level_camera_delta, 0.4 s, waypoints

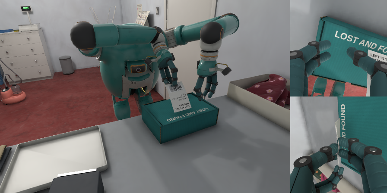R 101 274 637, 27 71 -65, -28 71 65, 0, tips 0 -8 145, 12 6 146, -12 5 146. L 220 320 617, 1 100 1, -78 1 -63, 27, tips 0 23 145, 12 -21 146, -12 -22 146. Base. Camera 1238, -2 46 89, 100 4 0

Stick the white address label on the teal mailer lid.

R504501501500500500500t500509496i500494497m500494497 L500500501500499500501t500500500i500499500m500499500 B500500500
